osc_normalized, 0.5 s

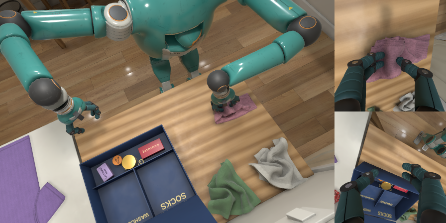R 370 -461 189, -1 1 -100, -58 82 1, 52, tips 0 -35 145, 12 34 147, -12 34 147. L 445 70 32, 6 27 -96, 20 94 27, 25, tips 0 22 146, 12 -20 146, -12 -21 147. Base. Camera 719 -216 852, -39 5 -92, 34 94 -9

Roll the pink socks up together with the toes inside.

[0.000, 0.000, 0.000, 0.000, 0.000, 0.000, 0.17, 0.000, 0.000, 0.000, 0.000, 0.000, 0.000, 0.000, 0.000, 0.000, 0.006, 0.034, -0.003, 0.165, -0.035, 0.006, 0.98, 0.000, -0.039, 0.000, 0.000, 0.034, 0.003, 0.000, 0.031, -0.001, 0.000, 0.000, 0.000]
